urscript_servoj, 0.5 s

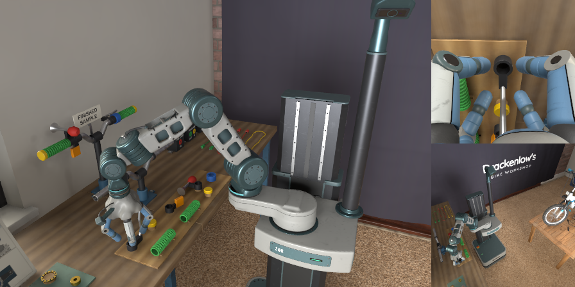R joints 88 -45 25 98 9 61 84, 323 -452 867, -11 -1 -99, -71 -70 8, 54, tips 0 -36 157, 37 0 157, 0 37 157, -37 0 157. Torso joints 515. Base. Camera 1008 144 1570, -83 -36 -42, -39 92 -2
servoj([1.5357, -0.7812, 0.4333, 1.7049, 0.1633, 1.0731, 1.4647])
rq_move(169)
set_thumb([0.000, -0.036, 0.157])
set_index([0.037, 0.000, 0.157])
set_middle([0.000, 0.037, 0.157])
set_ring([-0.037, 0.000, 0.157])
set_torso([0.515])
set_base([0.000, 0.000, 0.0000])

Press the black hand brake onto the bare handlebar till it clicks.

servoj([1.5742, -0.8279, 0.5127, 1.7191, 0.1391, 0.9805, 1.5010])
rq_move(188)
set_thumb([0.000, -0.031, 0.157])
set_index([0.031, 0.000, 0.157])
set_middle([0.000, 0.031, 0.157])
set_ring([-0.031, 0.000, 0.157])
set_base([0.000, 0.000, 0.0006])
